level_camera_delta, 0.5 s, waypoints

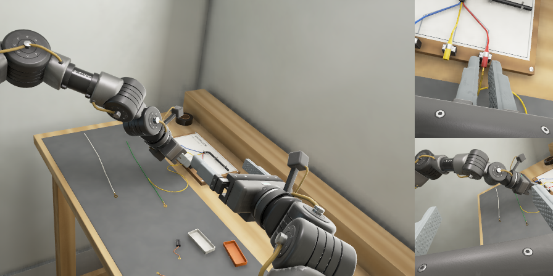R 94 444 662, -51 7 86, 83 27 48, 110. L 34 699 1041, 57 73 37, 55 0 -83, 13. Camera 738, 7 51 86, 99 -14 0

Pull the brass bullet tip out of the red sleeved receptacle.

R500500500 L502498500500501500487
